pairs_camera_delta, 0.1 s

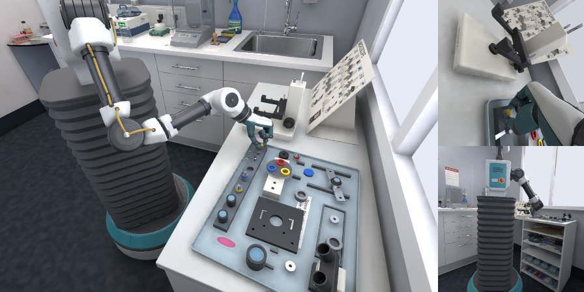R 155 -7 814, 22 89 40, 91 -33 25, 4, tips 14 32 124, 16 57 125, 6 44 70, -10 40 62, -21 40 56. Base. Camera 1382, -3 -76 -65

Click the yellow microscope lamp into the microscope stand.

position x=-1 y=-21 z=-15 rotation rx=+0.0 ry=+0.0 rz=+0.0 grip=-4 thumb thumb_x=+2 thumb_y=+7 thumb_z=-1 index index_x=+1 index_y=-7 index_z=-2 middle middle_x=+0 middle_y=+0 middle_z=-3 ring ring_x=+0 ring_y=+0 ring_z=-3 little little_x=+1 little_y=-1 little_z=-1 | base forward=+0 left=+0 turn_left=+0.0
